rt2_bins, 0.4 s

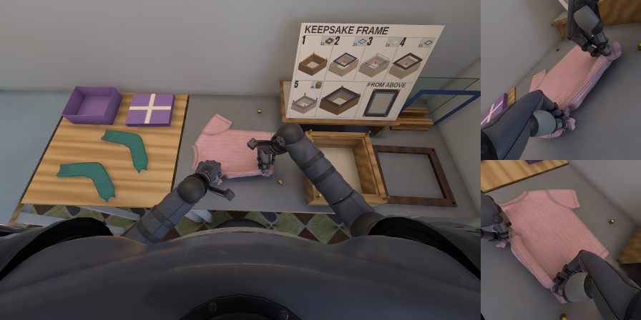R 378 -83 824, -49 5 -87, 84 29 -46, 0, tips 15 36 126, 21 50 125, 3 51 126, -12 47 122, -28 49 109. L 343 92 801, 1 0 -100, -97 24 -1, 0, tips 16 -44 125, 20 -56 127, 3 -50 126, -13 -47 122, -28 -49 109. Base. Head 0 66. Camera 109 0 1498, 41 0 -91, 0 -100 0

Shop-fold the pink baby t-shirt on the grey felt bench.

0 128 128 128 128 128 128 255 128 128 128 128 128 128 128 128 128 128 128 128 128 128 128 127 129 132 128 128 128 255 128 128 128 128 128 128 128 128 128 128 128 128 128 128 128 128 128 128 128 128
